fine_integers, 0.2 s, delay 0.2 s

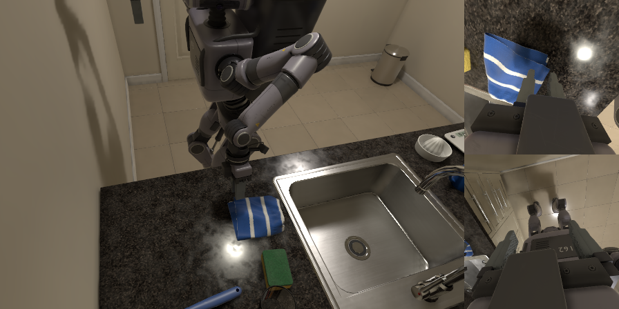R 340 22 1275, 0 0 -100, 0 -100 0, 94. L 134 588 956, -1 25 -97, 3 -97 -25, 26. Camera 346 1049 1677, -24 -63 -74, -96 28 7
34031,2246,127463,31413,4,1,9400,13417,58757,95576,-28908,-523,84,2561

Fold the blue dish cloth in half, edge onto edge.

34061,2260,127442,31415,-1,8,9400,13369,58730,95345,-28748,-850,-95,2561
